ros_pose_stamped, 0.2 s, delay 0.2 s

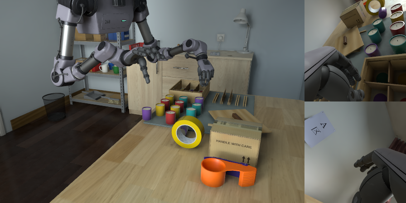R 475 -245 296, 80 -29 -53, 53 -7 84, 96, tips 15 -12 123, 26 105 124, 5 106 125, -16 106 122, -40 102 103. L 448 291 103, 1 -6 -100, -76 65 -5, 17, tips 15 -31 124, 22 -63 125, 5 -63 125, -11 -40 66, -27 -37 59. Base. Camera 979 -981 496, -54 77 -35, 82 57 -2
right_pose: {position: {x: 0.4751, y: -0.2446, z: 0.2955}, orientation: {x: 0.687, y: 0.541, z: 0.256, w: 0.412}}
right_gripper: {position: 0.0960}
right_thumb: {thumb_x: 0.0150, thumb_y: -0.0120, thumb_z: 0.1231}
right_index: {index_x: 0.0259, index_y: 0.1054, index_z: 0.1244}
right_middle: {middle_x: 0.0050, middle_y: 0.1063, middle_z: 0.1253}
right_ring: {ring_x: -0.0161, ring_y: 0.1062, ring_z: 0.1217}
right_little: {little_x: -0.0397, little_y: 0.1020, little_z: 0.1032}
left_pose: {position: {x: 0.4477, y: 0.2909, z: 0.1032}, orientation: {x: 0.416, y: -0.909, z: 0.030, w: 0.009}}
left_gripper: {position: 0.0166}
left_thumb: {thumb_x: 0.0148, thumb_y: -0.0310, thumb_z: 0.1242}
left_index: {index_x: 0.0219, index_y: -0.0627, index_z: 0.1252}
left_middle: {middle_x: 0.0050, middle_y: -0.0626, middle_z: 0.1251}
left_ring: {ring_x: -0.0113, ring_y: -0.0398, ring_z: 0.0658}
left_little: {little_x: -0.0270, little_y: -0.0375, little_z: 0.0591}
base: {forward: 0.0000, left: 0.0000, turn_left: 0.000}

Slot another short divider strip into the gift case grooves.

right_pose: {position: {x: 0.4752, y: -0.2448, z: 0.2955}, orientation: {x: 0.687, y: 0.541, z: 0.256, w: 0.412}}
left_pose: {position: {x: 0.4989, y: 0.3180, z: 0.0998}, orientation: {x: 0.629, y: -0.777, z: 0.013, w: 0.002}}
left_gripper: {position: 0.0165}
left_thumb: {thumb_x: 0.0149, thumb_y: -0.0306, thumb_z: 0.1241}
left_index: {index_x: 0.0222, index_y: -0.0630, index_z: 0.1252}
left_middle: {middle_x: 0.0050, middle_y: -0.0624, middle_z: 0.1251}
left_ring: {ring_x: -0.0114, ring_y: -0.0399, ring_z: 0.0657}
left_little: {little_x: -0.0272, little_y: -0.0375, little_z: 0.0589}
base: {forward: 0.0000, left: -0.0001, turn_left: 0.000}
